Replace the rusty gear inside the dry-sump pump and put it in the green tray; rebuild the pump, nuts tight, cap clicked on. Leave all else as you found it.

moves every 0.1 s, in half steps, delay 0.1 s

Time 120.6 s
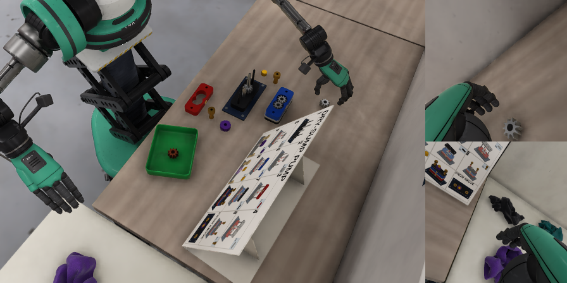C559 R414704336500600500573500432096t515488623i521606624m504606625r487607622l472604602e344706394 L602743433505600497414506551063t515493624i521414625m504415625r487413622l472411609e534692520

L495534498498532501500t500487500i500513500m500512500r500511500l500513500e501512511
L496524497498532501500t500488500i500512500m500512500r500512500l500512500
L497514499500522500500t500489500i500512500m500513500r500512500l500512500
L498508501t500491500i500512500m500513500r500513500l500512500
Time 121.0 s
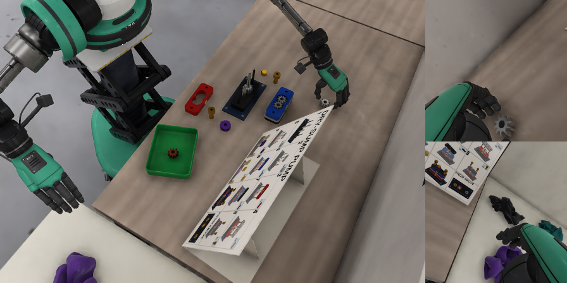C559 R414704336500600500573500432096t515488623i521606624m504606625r487607622l472604602e344706394 L601749433504600496427506568038t515480624i521427625m504427626r487425622l472425609e534695521

L498504501t500491500i500511500m500511500r500512500l500510500
Lt500491500i500505500m500506499r500506499
Lt501498499i499501499m500500499r500505499l501504500
L500502500500498500500t501491497i499504498m500501498
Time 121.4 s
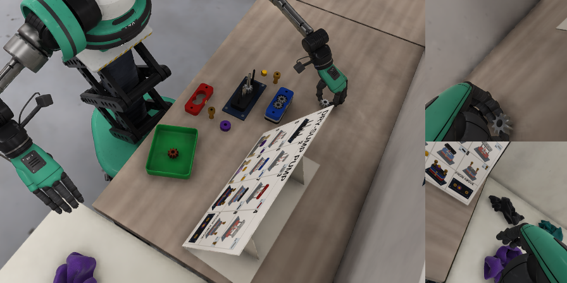C559 R414704336500600500573500432096t515488623i521606624m504606625r487607622l472604602e344706394 L601749433504600496428506569024t515475625i522435626m504437626r487437622l472436609e534695522

Lt502485495i499509497m501503498r500502500
L500500500500500500500t502484495i500510497
Lt501484496i500512497m500506499r500502500l500502500
hold
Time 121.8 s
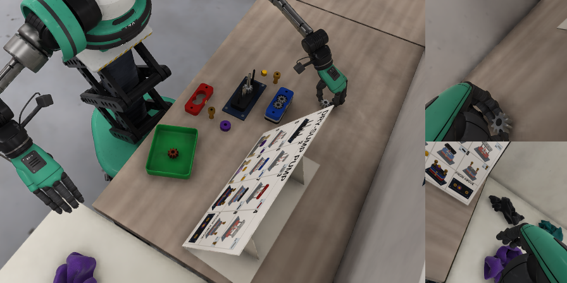C559 R414704336500600500573500432096t515488623i521606624m504606625r487607622l472604602e344706394 L601750433504600496428506569023t515472623i521434625m504436625r487439621l473438609e534695522

Lm500506498
hold
hold
Lr501496499l500494501
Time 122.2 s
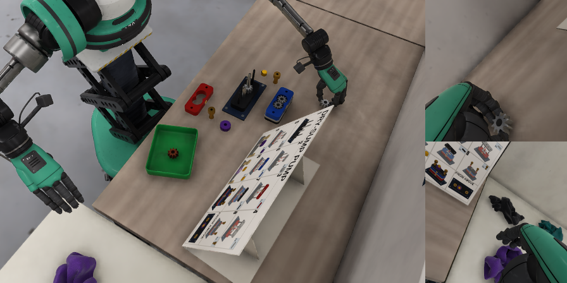C559 R414704336500600500573500432096t515488623i521606624m504606625r487607622l472604602e344706394 L601750433504600496428506569022t515473624i522435625m504437625r487441621l473440609e534695521

Li499510497r501494501l500493501
Lr501492502l500493501
Lr501492502l500493500
Lr501492502l500493500
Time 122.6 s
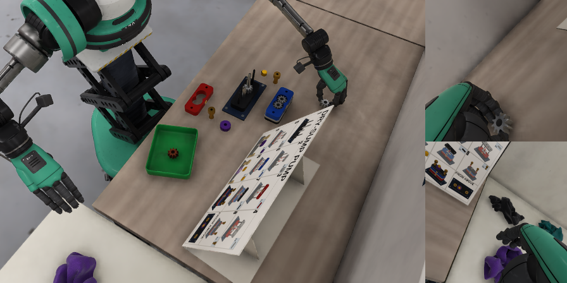C559 R414704336500600500573500432096t515488623i521606624m504606625r487607622l472604602e344706394 L601750433504600496428506569022t515473624i521435625m504437625r488435622l473433610e534695521

Lr500492502l501492500
Lr500492501l501492500
Lr500492501l501492499
Lt502483495r500492501l501492499
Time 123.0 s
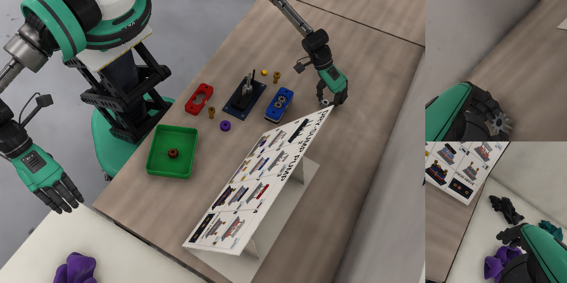C559 R414704336500600500573500432096t515488623i521606624m504606625r487607622l472604602e344706394 L601750433504600496428506569022t515473624i521435625m504437625r489425624l473423610e534695521

hold
hold
L496482502
L489462501
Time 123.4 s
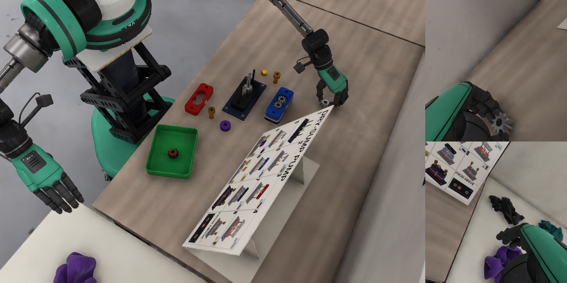C559 R414704336500600500573500432096t515488623i521606624m504606625r487607622l472604602e344706394 L601750433504600496428506569022t515473624i521435625m504437625r489418625l474416609e534695522

L470436501500496500500
L445424502500496500500
L425420505500494500500
L414426505500494500500
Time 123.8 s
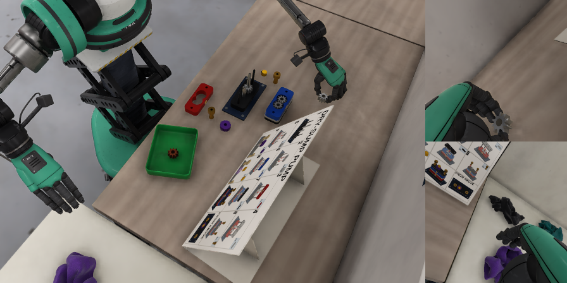C559 R414704336500600500573500432096t515488623i521606624m504606625r487607622l472604602e344706393 L594737433505600496426506567022t515473624i521435625m504437625r489418625l474416609e535689529

L408432506500494500500e499466540
L405436505500494500500
L401438505501494502500
L399442506501494502500
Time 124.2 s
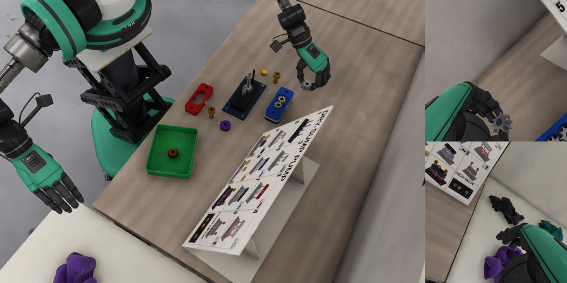C559 R414704336500600500573500432096t515488623i521606624m504606625r487607622l472604602e344706394 L575724434505600496423507564022t515473624i521435625m504437625r489418625l474416609e535684536

L397448507501494502500
L394452506501494502500
L392460505501494502500e497474499
L392466505
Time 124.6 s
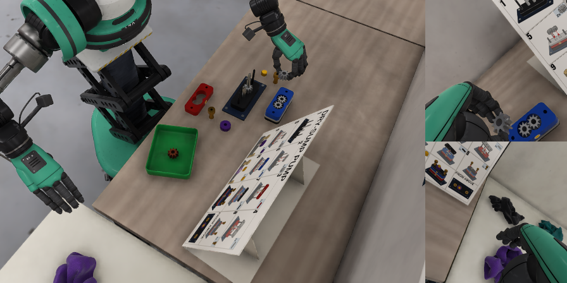C559 R414704336500600500573500432096t515488623i521606624m504606625r487607622l472604602e344706394 L555714436505600496421507560022t515473624i521435625m504437625r489418625l474416609e534680538

L394484506503496501500
L405502505503494501500
L431530504
L459552502501498502500
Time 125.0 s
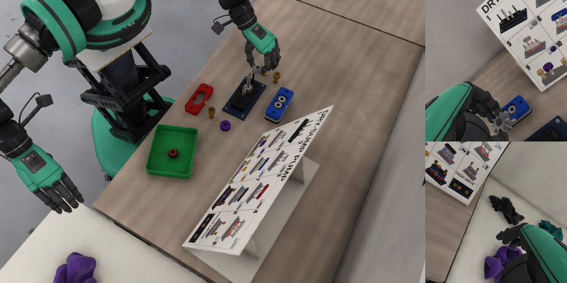C559 R414704336500600500573500432096t515488623i521606624m504606625r487607622l472604602e344706394 L535712437506600496418507557022t515473624i521435625m504437625r489418625l474416609e534678535

L483566501
L494566501e502518499
L498556501
L498544501
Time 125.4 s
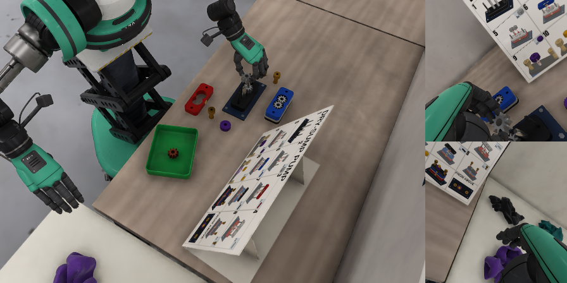C559 R414704336500600500573500432096t515488623i521606624m504606625r487607622l472604602e344706393 L532725437505600497418506557022t515473624i521435625m504437625r489418625l474416609e535682535

L498524501
L500508500
hold
hold
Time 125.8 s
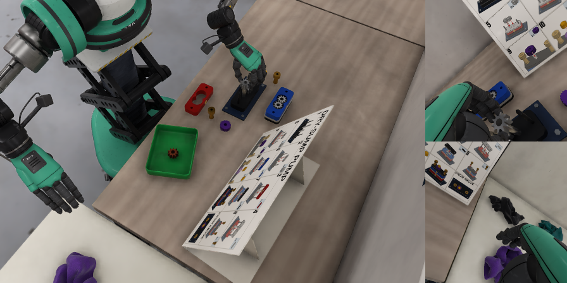C559 R414704336500600500573500432096t515488623i521606624m504606625r487607622l472604602e344706393 L531729437505600497418506557022t515473624i521435625m504437625r489418625l474416609e535683535

hold
L498498501
L497498504498504501500
L495502504498506501500
L497506504
L498510501
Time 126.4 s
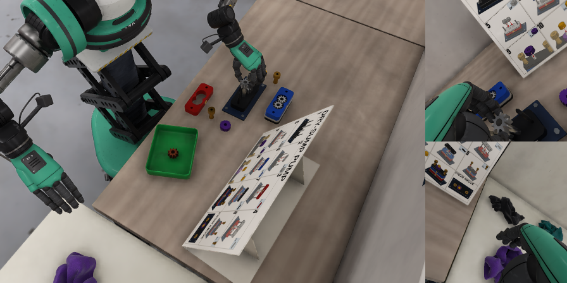C559 R414704336500600500573500432096t515488623i521606624m504606625r487607622l472604602e344706393 L531730438504600496420506559022t515473624i521435625m504437625r489418625l474416609e535684537

L499512498
L500512500
L498512501
L498512501
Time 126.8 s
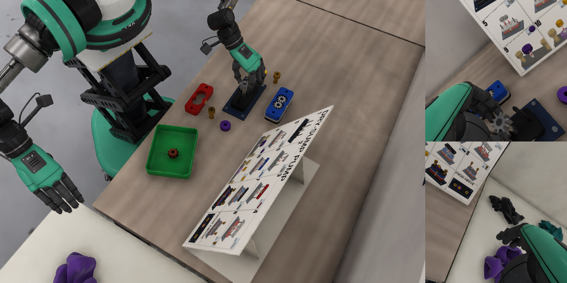C559 R414704336500600500573500432096t515488623i521606624m504606625r487607622l472604602e344706393 L531732437505600496420506559022t515473624i521435625m504437625r489418625l474416609e535685537

L498514501
L498512501
L498512501
L497512499
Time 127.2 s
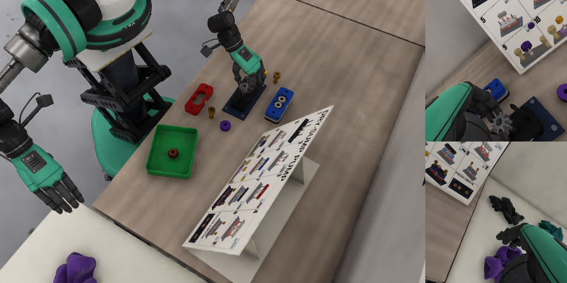C559 R414704336500600500573500432096t515488623i521606624m504606625r487607622l472604602e344706393 L531735437505600496420506559022t515472623i521434625m504437625r489418625l474416609e535686537

L497512499
L497510499
L498512501
L498512501
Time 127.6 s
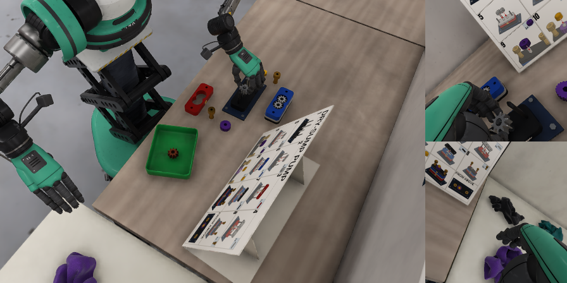C559 R414704336500600500573500432096t515488623i521606624m504606625r487607622l472604602e344706393 L531737437505600496420506559022t515472623i521434625m504436625r489418625l474416609e535687536

L498512501
L497510499
L497512499
L497512499
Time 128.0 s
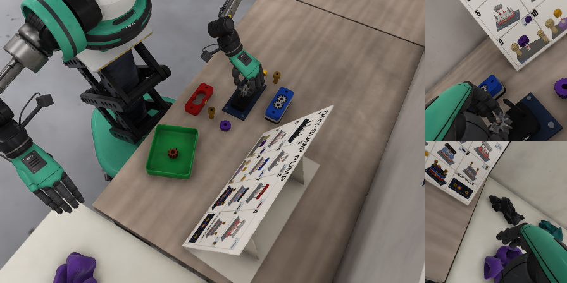C559 R414704336500600500573500432096t515488623i521606624m504606625r487607622l472604602e344706393 L531740437505600496420506559022t515472623i521434625m504436625r489418625l474416609e535688536

L498512501
L498512501
L498512501
L497510499e500496496
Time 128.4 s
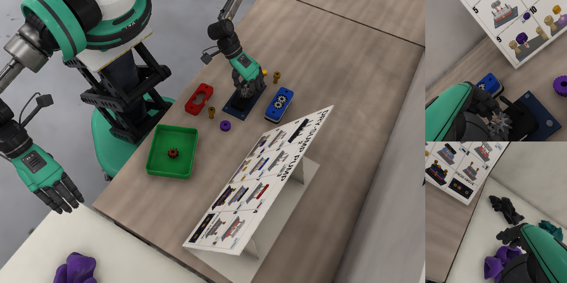C559 R414704336500600500573500432096t515488623i521606624m504606625r487607622l472604602e344706393 L531742437505600496420506559022t515472623i521434625m504436625r489418625l474416609e535689536

hold
hold
L498498501
hold
hold
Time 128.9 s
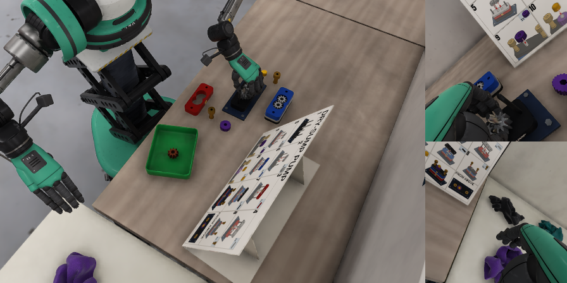C559 R414704336500600500573500432096t515488623i521606624m504606625r487607622l472604602e344706393 L531743437505600496420506559022t515472623i521434625m504436625r489418625l474416609e535688536

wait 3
L497500499500502500500t501490498i500507499m500503499r500495500l500496499
Lt500498500i500501500m500501500r500499500l500499500
Lt500501500i500499500m500499500
L498500501t500501500i500499500m500499500r500501500l500500501
Lt501502500i500498500m500498500r500499500l500499500
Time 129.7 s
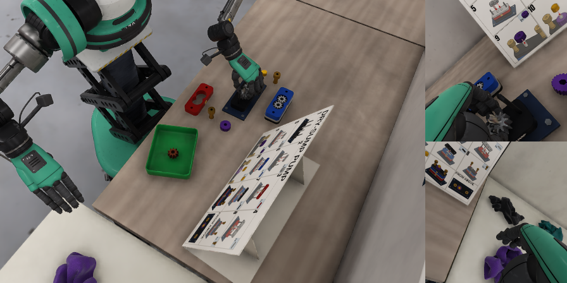C559 R414704336500600500573500432096t515488623i521606624m504606625r487607622l472604602e344706393 L531743437505600496420506560025t514474624i521433626m503435626r489416625l474415609e535688536

Lt501503500i500498500m500498500r500497499l500498500
Lt501509500i500491499m500489499r500496498l500495499
Lt501515500i500484499m501484499r499495497l499491497
Lt500512500r499498498l499491497
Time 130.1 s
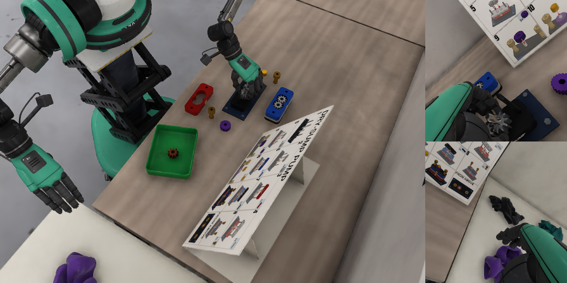C559 R414704336500600500573500432096t515488623i521606624m504606625r487607622l472604602e344706393 L531743437504600496420506560036t515479624i521427625m503428625r489413624l474410609e535688536

Lt500506500i500493500m500493500r499502498l499494498
L500496500i499500500m500499500r500505499l499499500
L500480500t500505500i500497500m500495500r500499499l499497498
L500460500t500511500i500491500m500489500r500492500l499493496
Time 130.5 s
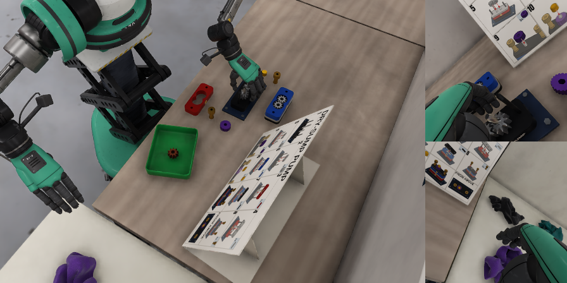C559 R414704336500600500573500432096t515488623i521606624m504606625r487607622l472604602e344706393 L531743437504600496420506560055t515488624i521417625m504418625r488415622l472404607e535688536

L500430500t500512500i500489500m500489500r500491500
L499408498500498500500l500494497
L491404500502496499500l500497499
L479416499503496501500l500499500
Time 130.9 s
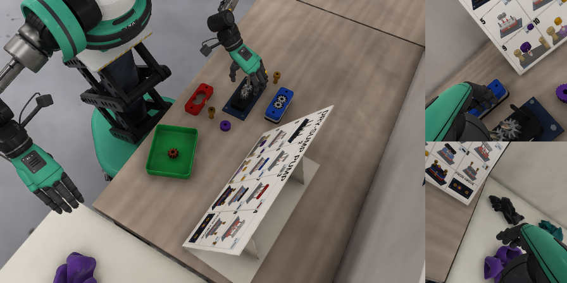C559 R414704336500600500573500432096t515488623i521606624m504606625r487607622l472604602e344706393 L531728437505600496420506559078t515500624i521407625m504407625r488406622l472399604e535683536

L460446499503496501500l500502501e498468477
L442478499501494502500l500503502
L422518499501494502500l500503501
L411546498501494502500l500502501
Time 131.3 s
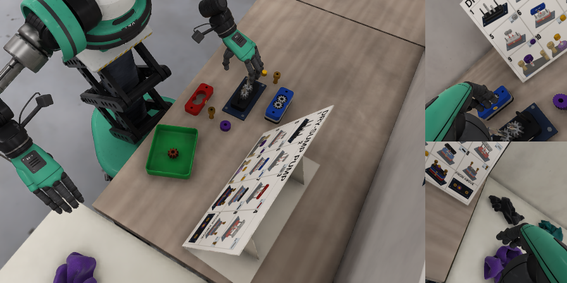C559 R414704336500600500573500432096t515488623i521606624m504606625r487607622l472604602e344706393 L522719437504600497417505556079t515500624i521406625m504407625r488406622l472401605e534679530

L409568499503494501500l500503501
L413576499501492502500
L420578498502492504500l500502501e492526433
L427574499502494504500
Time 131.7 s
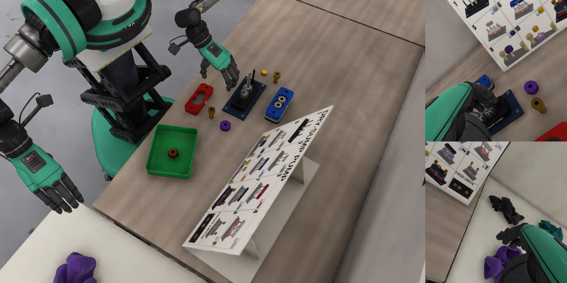C559 R414704336500600500573500432096t515488623i521606624m504606625r487607622l472604602e344706393 L504733437503600498415504552079t515500624i521406625m504407625r488406622l473405607e533684517

L443560501501496502500
L461544501500496500500
L480524500500498500500
hold
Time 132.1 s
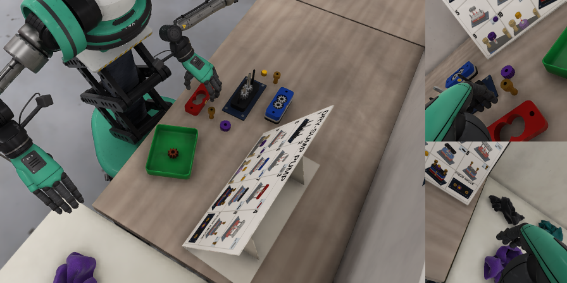C559 R414704336500600500573500432096t515488623i521606624m504606625r487607622l472604602e344707393 L493744437503600499413503549079t515500624i521406625m504407625r488406622l472405607e531688509

hold
hold
L500510500t500493500i500506500m500506500r500505500l500504502
L503522501501500502500t500487500i500512500m500511500r500511500l500509502
L503526501t500486500i500513500m500512500r500512500l500511502
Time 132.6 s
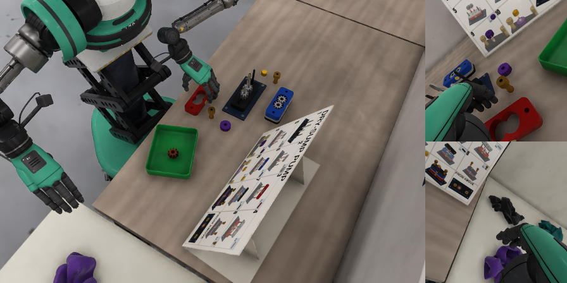C559 R414704336500600500573500432096t515488623i521606624m504606625r487607622l472604602e344707393 L493746437502600499413502549073t515497624i521409625m504410625r488409622l472407608e532689509

L503520501t500487500i500513500m500512500r500512500l500511501
L500512500t500489500i500512500m500512500r500512500l500512500
L498508501t500490500i500510500m500511500r500511500l500511500
Lt500497500i500502500m500501500r500505500l500505500
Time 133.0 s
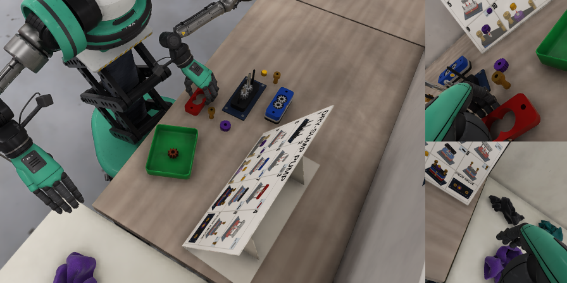C559 R414704336500600500573500432096t515488623i521606624m504606625r487607622l472604602e344707393 L493750437502600499413502549047t515485624i521424625m504423625r488423622l472423609e532691509

Lt501480497i500507499m500501499r500502500
Lt502466491i500514497m500504498r500503499
Lt503462489i499517496m500507498r500504499
Lt503462488i499521495m500511497
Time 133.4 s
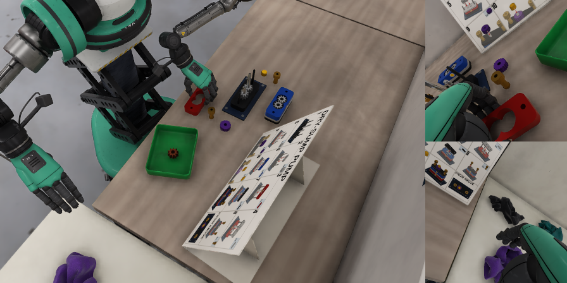C559 R414704336500600500573500432096t515488623i521606624m504606625r487607622l472604602e344707393 L493750437502600499413502549045t516483624i521423625m504423625r488424622l472425609e532691509

Li499522495l500503500
Lt502464489m501512498
Lt501464489
hold
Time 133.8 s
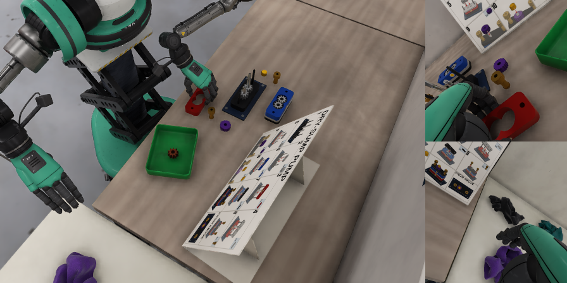C559 R414704336500600500573500432096t515488623i521606624m504606625r487607622l472604602e344707393 L493750437502600499413502549044t516482624i520423625m504424625r487424622l472428609e531691509

L501494502
L503476501e502482504
L513450500e504470514
L529424500e507460528
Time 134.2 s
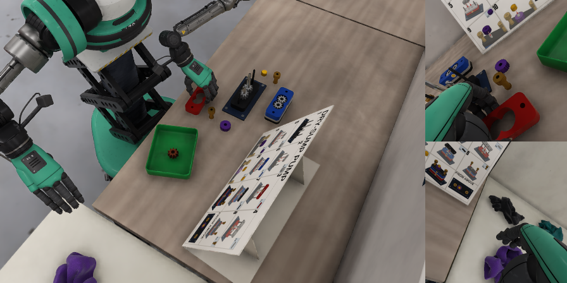C559 R414704336500600500573500432096t515488623i521606624m504606625r487607622l472604602e344707393 L494746437501600499413502550044t516483624i520423625m504424626r487424622l472428609e532688510

L546412505e511462546
L564412505e508460554
L578422505500502500500
L587428505t500464489i500522495m501511497r501505499
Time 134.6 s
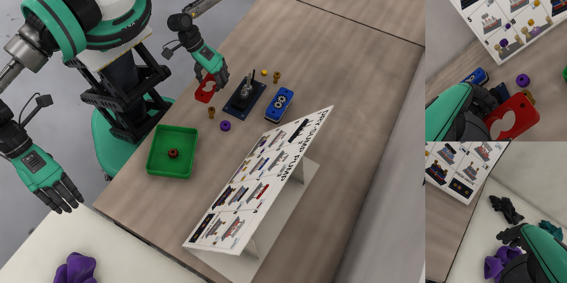C559 R414704336500600500573500432096t515488623i521606624m504606625r487607622l472604602e344706393 L506729438501600499413502550044t516483624i520423625m504424626r487424622l472428609e534681521

L592438507
L596444507502502499500
L592456507
L579468507
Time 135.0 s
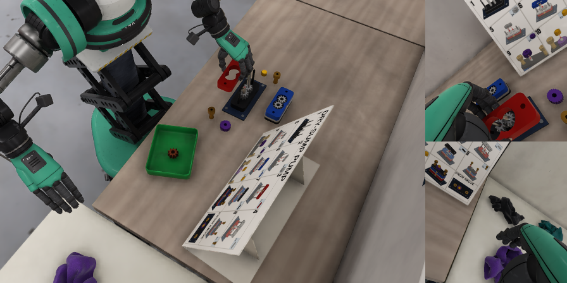C559 R414704336500600500573500432096t515488623i521606624m504606625r487607622l472604602e344706394 L525718439501600500414501551044t515483624i521424625m504424626r488424622l472428609e534679532

L558490506
L532516502
L512536501e501510506
L500540500e502508508
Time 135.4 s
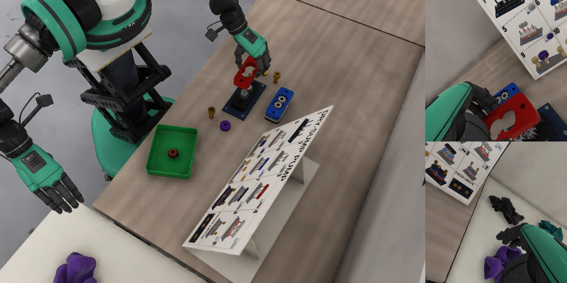C559 R414704336500600500573500432096t515488623i521606624m504606625r487607622l472604602e344706394 L533720440501600500414501551044t515483624i521424625m504424626r488424622l472428609e534680535

L498530501
hold
hold
hold
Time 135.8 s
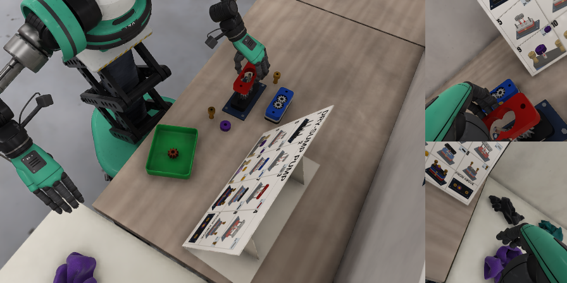C559 R414704336500600500573500432096t515488623i521606624m504606625r487607622l472604602e344706394 L533724440502600500414501551044t515483624i521424625m504424626r488424622l472428609e534681535

L500498500498502501500
L501498502498504501500
L499500503496506500500
L499504503
L498508501
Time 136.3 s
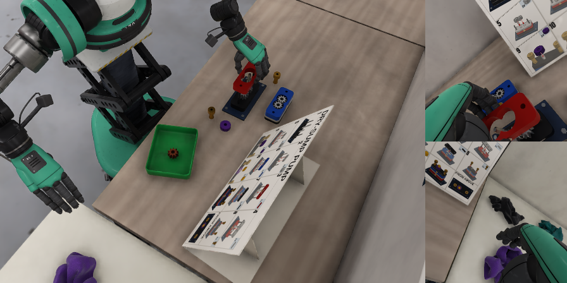C559 R414704336500600500573500432096t515488623i521606624m504606625r487607622l472604602e344706394 L533724440501600498416502554044t515483624i521424625m504424626r488424622l472428609e534682537

L498510501
L498510501
L500510500t500463488
L500510500
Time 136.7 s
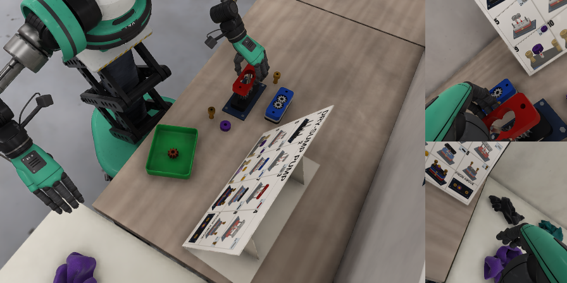C559 R414704336500600500573500432096t515488623i521606624m504606625r487607622l472604602e344706394 L533727440501600498416502554044t515483624i521424625m504424626r488424622l472428609e534683538

L500510500
L498510501
L500510500
L500510500
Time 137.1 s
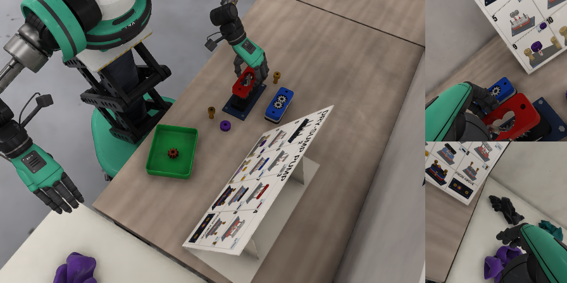C559 R414704336500600500573500432096t515488623i521606624m504606625r487607622l472604602e344706394 L533729440501600498416502554044t515483624i521424625m504424626r488423622l472428609e535684537

L501510502
L498510501500502500500
L498512501
L500512500
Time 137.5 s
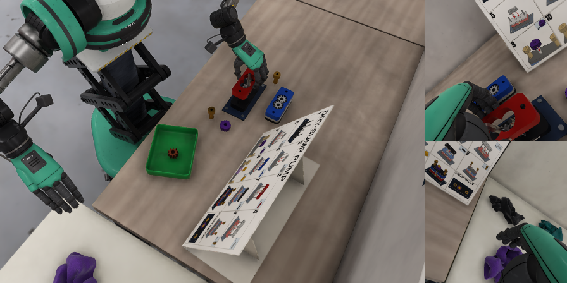C559 R414704336500600500573500432096t515488623i521606624m504606625r487607622l472604602e344706394 L533732440501600498416502554044t515483624i521424625m504423626r488424622l472428609e535685538

L500510500
L498510501
L498510501
L501512502
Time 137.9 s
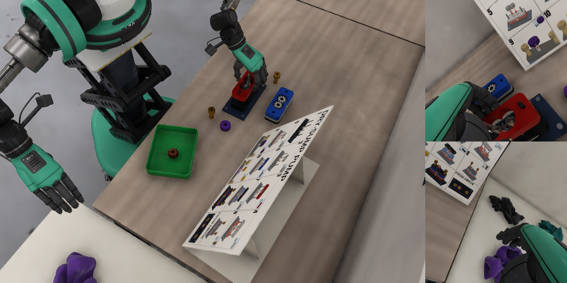C559 R414704336500600500573500432096t515488623i521606624m504606625r487607622l472604602e344706394 L533734440501600498416502554044t515483624i521424625m504423626r488424622l472428609e535686538

L501510502
L498510501
L498510501m500512496
L498510501
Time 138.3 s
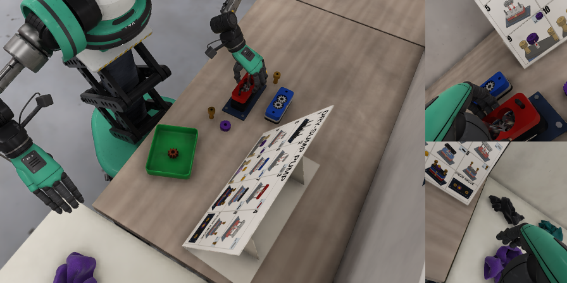C559 R414704336500600500573500432096t515488623i521606624m504606625r487607622l472604602e344706394 L533737440501600498416502554044t515483624i521424625m504423626r488424622l472428609e535687538

L498510501
L498510501
L498510501
L500510500
